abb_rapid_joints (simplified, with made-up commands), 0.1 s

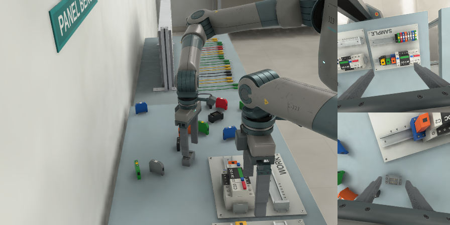R joints 75 42 -101 110 -108 75 -73, 531 -208 70, 0 0 -100, 58 81 0, 76. L joints 96 56 -100 127 89 -84 60, 484 274 247, 0 0 -100, 17 98 0, 128. Torso joints 856. Base. Camera 766 928 834, -13 -87 -47, -98 18 -6
T_ROB_R: MoveAbsJ [75.1,42.3,-100.6,110.4,-108.1,74.9,-72.8], v10, fine, tool0;
T_ROB_R: g_MoveTo 76.0;
T_ROB_L: MoveAbsJ [95.7,56.5,-99.6,126.9,89.2,-84.0,60.1], v10, fine, tool0;
T_ROB_L: g_MoveTo 128.0;
Set_torso [855.9];
Set_base [0.0,0.0,0.0];

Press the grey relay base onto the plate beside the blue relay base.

T_ROB_R: MoveAbsJ [74.7,42.4,-101.1,109.3,-108.8,74.1,-76.1], v100, fine, tool0;
